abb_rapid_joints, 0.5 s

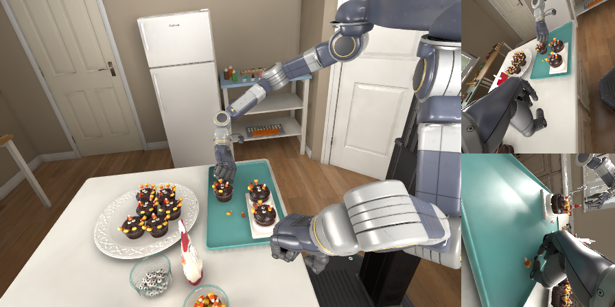R joints 38 63 -101 60 -55 49 46, 555 -86 8, 50 29 -82, -51 86 0, 4, tips 18 33 107, 18 61 108, 6 43 74, -10 41 66, -22 39 60. L joints 65 32 -28 99 59 -115 -63, 391 353 147, 1 0 -100, -58 81 0, 9, tips 18 -30 106, 18 -65 108, 7 -43 74, -10 -40 66, -22 -39 59. Torso joints 719. Base. Camera 495 651 575, 1 -86 -52, -99 5 -10
T_ROB_R: MoveAbsJ [37.8,63.2,-101.2,60.2,-55.0,49.0,45.8], vmax, fine, tool0;
T_ROB_R: g_MoveTo 3.9;
T_ROB_R: Set_thumb [17.9,33.2,106.5];
T_ROB_R: Set_index [18.2,61.2,107.8];
T_ROB_R: Set_middle [6.3,43.1,74.1];
T_ROB_R: Set_ring [-9.7,40.7,65.7];
T_ROB_R: Set_little [-21.6,39.2,59.6];
T_ROB_L: MoveAbsJ [65.2,31.7,-27.8,99.3,59.4,-115.1,-62.7], vmax, fine, tool0;
T_ROB_L: g_MoveTo 8.9;
T_ROB_L: Set_thumb [17.7,-29.9,106.5];
T_ROB_L: Set_index [17.5,-64.6,107.7];
T_ROB_L: Set_middle [6.7,-43.1,74.0];
T_ROB_L: Set_ring [-10.1,-40.3,65.8];
T_ROB_L: Set_little [-21.5,-39.1,59.4];
Set_torso [719.1];
Set_base [0.0,0.0,0.0];

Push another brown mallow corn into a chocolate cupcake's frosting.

T_ROB_R: MoveAbsJ [37.6,62.9,-101.2,59.9,-55.0,48.9,45.5], vmax, fine, tool0;
T_ROB_R: g_MoveTo 0.5;
T_ROB_R: Set_thumb [17.8,33.4,105.9];
T_ROB_R: Set_index [18.3,57.0,107.2];
T_ROB_R: Set_middle [6.3,43.2,73.9];
T_ROB_R: Set_ring [-9.8,40.7,65.5];
T_ROB_R: Set_little [-21.4,39.2,59.6];
T_ROB_L: g_MoveTo 9.2;
T_ROB_L: Set_thumb [17.6,-30.1,106.5];
T_ROB_L: Set_index [17.4,-64.5,107.6];
T_ROB_L: Set_middle [6.7,-43.3,73.6];
T_ROB_L: Set_ring [-10.1,-40.2,65.8];
T_ROB_L: Set_little [-20.8,-38.7,59.4];
Set_base [0.1,-0.1,0.0];
